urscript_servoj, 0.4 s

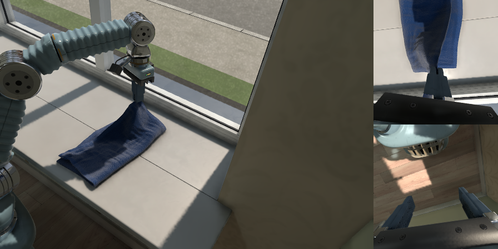R joints -52 26 -3 71 -12 99 50, 377 62 811, 0 0 -100, 0 100 0, 94. L joints 25 2 -41 60 -6 100 15, 197 642 799, 0 -1 -100, -99 13 0, 2. Torso joints 186. Camera 728 159 1311, -43 63 -65, 76 64 13
servoj([-0.9160, 0.4463, -0.0453, 1.2377, -0.2043, 1.7273, 0.8677]) # right
rq_move(0) # right
servoj([0.4309, 0.0339, -0.7242, 1.0485, -0.1128, 1.7466, 0.2540]) # left
rq_move(249) # left
set_torso([0.186])

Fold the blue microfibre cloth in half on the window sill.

servoj([0.4524, 0.0176, -0.7461, 1.0822, -0.1167, 1.7186, 0.3225]) # left
rq_move(255) # left
